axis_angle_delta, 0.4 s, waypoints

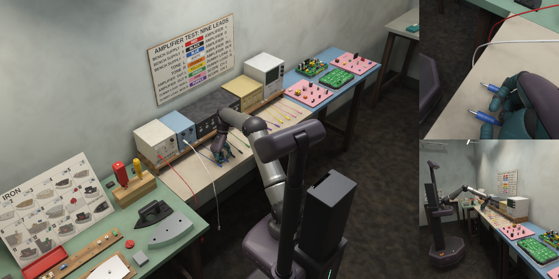R 550 -136 801, -34 -12 -93, -7 99 -10, 8, tips 17 30 106, 18 64 107, 6 44 74, -10 40 66, -21 39 59. Base. Camera -466 764 2113, 59 -47 -65, -66 -75 -6

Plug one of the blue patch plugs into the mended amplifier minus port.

position: -0.1 0.0 -0.4; gripper: 0.3; thumb: 0.0 0.4 0.0; index: 0.0 -0.4 0.1; middle: -0.1 0.0 -0.1; ring: 0.0 0.1 -0.1; little: 0.0 0.0 0.0
base: 0.0 0.0 0.0
